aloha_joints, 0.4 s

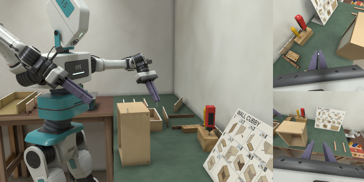R joints 15 147 -30 128 -161 -25 99, 433 -332 348, 66 38 -64, 50 -87 0, 40. L joints 82 62 -73 122 -109 73 37, 512 206 235, 52 -22 -82, -40 -92 -1, 6. Torso joints 386. Base. Camera 1018 -1173 577, -41 89 -20, 91 41 -2
[1.426, 1.084, -1.266, 2.131, -1.897, 1.273, 0.646, 0.05, 0.267, 2.563, -0.527, 2.235, -2.806, -0.440, 1.732, 0.31, 0.386, 0.000, 0.000, 0.000]

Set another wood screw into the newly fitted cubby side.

[1.572, 0.909, -1.205, 2.257, -1.761, 1.450, 0.767, 0.00, 0.269, 2.567, -0.526, 2.233, -2.805, -0.444, 1.734, 0.31, 0.385, 0.000, 0.000, 0.000]
